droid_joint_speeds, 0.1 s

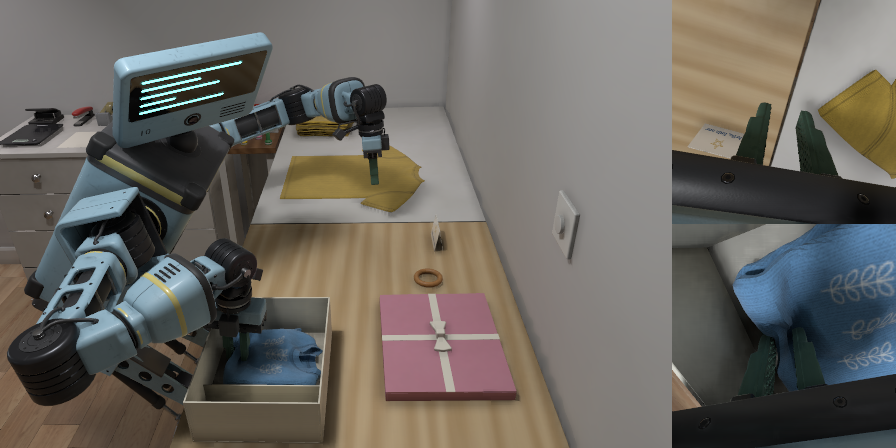R joints 137 91 -95 141 98 -97 145, 314 -371 835, -7 0 -100, 99 -8 -7, 18. L joints 135 35 -82 86 -83 98 -127, 590 182 940, 7 -10 -99, 0 100 -10, 26. Torso joints 279. Base. Camera 569 -1177 1581, -6 87 -50, 100 4 -4

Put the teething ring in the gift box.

[0.11, -0.03, 0.17, -0.03, 0.22, -0.18, 0.03, 0.84, 0.00, 0.00, 0.00, 0.00, 0.00, 0.00, 0.00, 0.76, 0.000, 0.000, 0.000, 0.00]
